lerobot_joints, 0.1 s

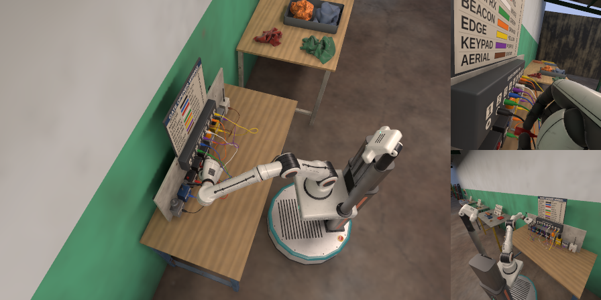R joints -14 38 67 -98 119 103, 730 -82 249, 29 -47 -83, -46 -83 31, 0, tips 25 52 155, 26 79 157, 9 64 89, -15 61 79, -31 59 72. Torso joints 466. Base. Camera 560 721 1819, 2 -50 -87, -100 5 -5
{"j1.pos": -13.6, "j2.pos": 38.3, "j3.pos": 67.1, "j4.pos": -97.9, "j5.pos": 118.9, "j6.pos": 103.0, "grip.pos": 0, "thumb_x.pos": 24.9, "thumb_y.pos": 51.5, "thumb_z.pos": 155.2, "index_x.pos": 26.1, "index_y.pos": 79.4, "index_z.pos": 156.6, "middle_x.pos": 9.1, "middle_y.pos": 63.9, "middle_z.pos": 88.8, "ring_x.pos": -14.6, "ring_y.pos": 61.1, "ring_z.pos": 79.3, "little_x.pos": -31.2, "little_y.pos": 59.4, "little_z.pos": 72.1, "t1.pos": 466.4, "forward.pos": 0.0, "left.pos": 0.0, "turn_left.pos": 0.0}

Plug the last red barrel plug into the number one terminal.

{"j1.pos": -13.6, "j2.pos": 38.4, "j3.pos": 67.0, "j4.pos": -97.9, "j5.pos": 118.9, "j6.pos": 102.9, "grip.pos": 0, "thumb_x.pos": 25.5, "thumb_y.pos": 58.9, "thumb_z.pos": 152.0, "index_x.pos": 27.5, "index_y.pos": 72.4, "index_z.pos": 152.8, "middle_x.pos": 9.1, "middle_y.pos": 63.9, "middle_z.pos": 88.5, "ring_x.pos": -14.6, "ring_y.pos": 61.2, "ring_z.pos": 79.3, "little_x.pos": -30.4, "little_y.pos": 59.0, "little_z.pos": 72.5, "t1.pos": 466.4, "forward.pos": -0.1, "left.pos": 0.0, "turn_left.pos": 0.0}
